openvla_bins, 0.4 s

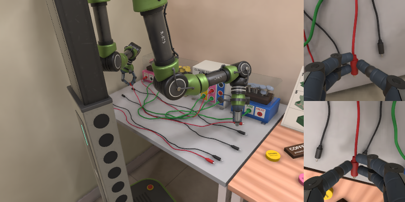R 392 95 1007, 17 83 53, 31 -56 77, 5, tips 0 -12 144, 12 10 146, -12 11 146. L -149 -123 1506, 15 84 52, -94 28 -19, 5, tips 0 12 144, 12 -10 146, -12 -11 146. Base. Camera 701, -10 -87 -49

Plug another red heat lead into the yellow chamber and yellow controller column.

118 89 171 124 78 102 0 128 128 128 128 128 128 128 128 128 173 120 128 134 179 151 0 128 128 128 128 128 128 128 128 128 128 128 128
